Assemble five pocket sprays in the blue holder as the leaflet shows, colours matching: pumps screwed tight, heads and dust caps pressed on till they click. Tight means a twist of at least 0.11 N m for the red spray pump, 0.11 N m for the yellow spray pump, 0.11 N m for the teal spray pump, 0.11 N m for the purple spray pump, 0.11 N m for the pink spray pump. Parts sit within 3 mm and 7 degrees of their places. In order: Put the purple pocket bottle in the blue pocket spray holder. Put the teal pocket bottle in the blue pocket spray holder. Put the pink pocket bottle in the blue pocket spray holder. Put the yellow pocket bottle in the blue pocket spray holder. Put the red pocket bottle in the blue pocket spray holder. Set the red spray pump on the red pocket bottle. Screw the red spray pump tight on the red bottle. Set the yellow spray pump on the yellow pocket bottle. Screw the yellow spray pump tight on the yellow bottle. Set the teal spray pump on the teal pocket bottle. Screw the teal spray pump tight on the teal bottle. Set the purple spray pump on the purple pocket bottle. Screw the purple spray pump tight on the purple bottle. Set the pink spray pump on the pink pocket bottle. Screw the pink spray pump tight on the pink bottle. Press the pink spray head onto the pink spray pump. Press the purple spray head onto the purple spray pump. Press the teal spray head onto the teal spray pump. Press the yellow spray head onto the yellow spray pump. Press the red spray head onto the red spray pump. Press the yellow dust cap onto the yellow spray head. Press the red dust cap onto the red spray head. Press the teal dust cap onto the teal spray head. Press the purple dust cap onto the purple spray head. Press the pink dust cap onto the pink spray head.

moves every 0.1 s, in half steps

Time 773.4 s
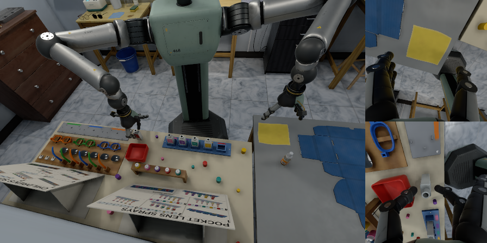C553 R423688376500600500527500596036t500472645i523601631m500525647r477600631e368585412 L595671371500600499400500496126t500576645i523426647m500426647r477426647e635580430

hold
Rt500504500m500495500
Rt500504500m500495500
Rt500504500m500495500
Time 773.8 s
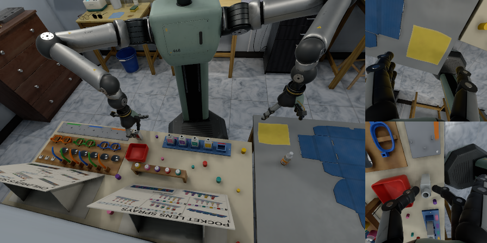C553 R423688376500600500527500596025t500477645i523600632m500519647r477599632e368585412 L595671371500600499400500496126t500576645i523426647m500426647r477426647e635580430

Rt500504500m500495500
Rt500504500m500495500
Rt500501500m500498499
Rt500505498i500501499m500491496r500502498
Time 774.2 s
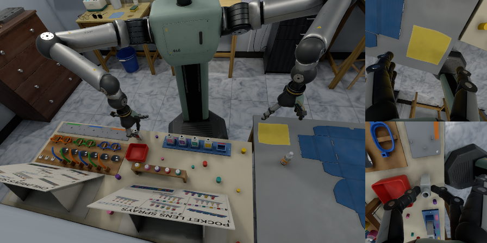C553 R423688376500600500527500596019t500480645i523600632m500517647r477599632e368585412 L595671371500600499400500496126t500576645i523426647m500426647r477426647e635580430

Rt500510496i500498502m500484493r500499501
Rt500512495i500495504m500481492r500495504
R499496502i500493505r500494505
R499488502t500512496i500493505r500494505
